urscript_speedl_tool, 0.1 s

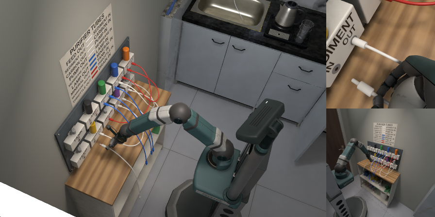R -223 1626 900, -64 64 -43, 22 69 69, 0, tips 19 37 106, 19 52 108, 6 45 63. Base. Camera 2517, 5 80 60, 100 -6 0

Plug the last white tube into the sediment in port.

speedl(in_tool([0.047, 0.001, 0.021, -0.02, 0.00, 0.08]), a=5)
rq_move(255)
set_thumb([-0.001, -0.017, 0.010])
set_index([-0.011, 0.007, 0.009])
set_middle([0.000, 0.000, 0.000])
set_base([0.000, 0.000, 0.00])
